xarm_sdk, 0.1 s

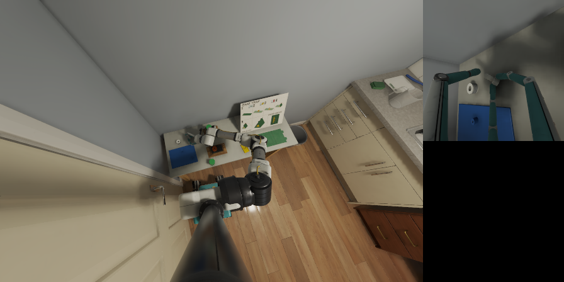R 552 95 23, 48 55 -69, -45 -51 -73, 35, tips 0 -43 200, 13 5 199, -14 6 199. Camera 31 -18 1211, 35 -6 -93, -19 -98 0
arm.set_servo_cartesian([551.9, 94.7, 23.5, -133.3, 0.0, -41.4])
arm.set_gripper_position(170)
arm.move_thumb(0.0, -42.6, 199.8)
arm.move_index(13.1, 5.4, 199.0)
arm.move_middle(-13.9, 5.8, 199.3)

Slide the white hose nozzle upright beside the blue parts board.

arm.set_servo_cartesian([549.4, 91.2, 19.5, -131.9, 0.1, -41.6])
arm.set_gripper_position(99)
arm.move_thumb(0.0, -42.8, 199.8)
arm.move_index(6.0, 3.8, 197.0)
arm.move_middle(-6.5, 4.0, 197.1)
